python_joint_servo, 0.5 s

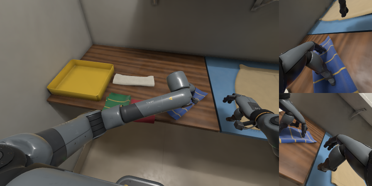R joints 55 109 -98 132 -21 -30 122, 493 -313 72, 32 5 -95, 95 0 32, 65, tips 16 6 124, 27 87 125, 6 88 125, -13 41 67. L joints 42 9 -54 89 20 -69 35, 560 -141 14, 1 -4 -100, -82 57 -3, 96, tips 16 13 120, 29 -104 124, 6 -110 124, -13 -40 67. Torso joints 596. Base. Head 11 50. Camera 124 15 546, 62 13 -77, 20 -98 0
right.servo_j([0.958, 1.902, -1.716, 2.303, -0.371, -0.522, 2.137])
right.gripper.move(0.065)
right.move_thumb(0.016, 0.006, 0.124)
right.move_index(0.027, 0.087, 0.125)
right.move_middle(0.006, 0.088, 0.125)
right.move_ring(-0.013, 0.041, 0.067)
left.servo_j([0.725, 0.159, -0.938, 1.560, 0.349, -1.200, 0.603])
left.gripper.move(0.096)
left.move_thumb(0.016, 0.013, 0.120)
left.move_index(0.029, -0.104, 0.124)
left.move_middle(0.006, -0.110, 0.124)
left.move_ring(-0.013, -0.040, 0.067)
torso.move(0.596)
base.move(0.000, 0.000, 0.000)
head.move(0.199, 0.881)

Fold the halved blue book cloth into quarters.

right.servo_j([0.960, 1.900, -1.716, 2.302, -0.366, -0.522, 2.133])
right.move_thumb(0.017, 0.006, 0.124)
right.move_index(0.028, 0.088, 0.125)
right.move_ring(-0.013, 0.040, 0.066)
left.servo_j([0.655, 0.098, -0.963, 1.580, 0.124, -1.353, 0.886])
left.move_thumb(0.017, 0.017, 0.119)
left.move_index(0.029, -0.106, 0.124)
left.move_middle(0.006, -0.101, 0.125)
left.move_ring(-0.013, -0.041, 0.067)
base.move(0.000, 0.000, -0.001)
